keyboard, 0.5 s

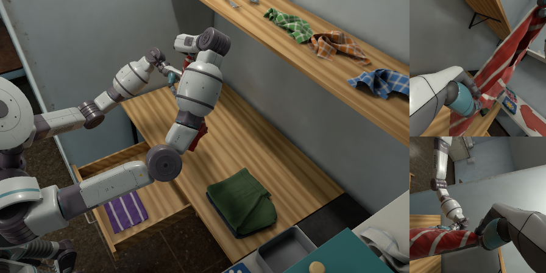R -46 735 1214, 9 68 73, -94 -18 29, 0, tips 16 53 153, 30 60 154, 7 65 156. L -102 1011 1265, 3 49 -87, -100 2 -2, 0, tips 22 -53 151, 30 -69 154, 6 -65 151. Base. Camera 2212, 2 71 70, 100 -2 0

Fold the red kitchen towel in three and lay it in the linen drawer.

R> d5 r1 s6 k2 e15 j6 L> a16 r12 w25 i5 q4 l1
